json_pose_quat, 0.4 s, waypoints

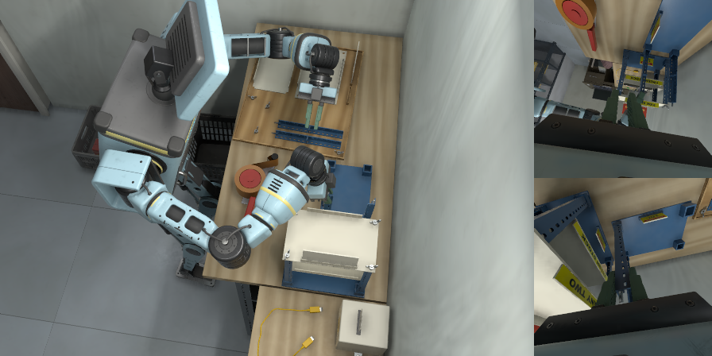R 556 -100 248, 34 3 -94, -9 100 0, 22. L 463 100 302, 1 -79 -62, 100 1 1, 17. Base. Camera 587 -849 1778, -13 44 -89, 97 24 -2
{"right": {"position": [0.556, -0.100, 0.248], "rotation": [0.171, -0.043, 0.984, 0.009], "gripper": 0.022}, "left": {"position": [0.463, 0.100, 0.302], "rotation": [0.313, 0.634, 0.637, -0.307], "gripper": 0.017}, "base": [0.000, 0.000, 0.000]}

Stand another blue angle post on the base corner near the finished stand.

{"right": {"position": [0.556, -0.100, 0.240], "rotation": [0.172, -0.043, 0.984, 0.011], "gripper": 0.000}, "left": {"position": [0.463, 0.101, 0.302], "gripper": 0.016}, "base": [0.000, 0.000, 0.001]}
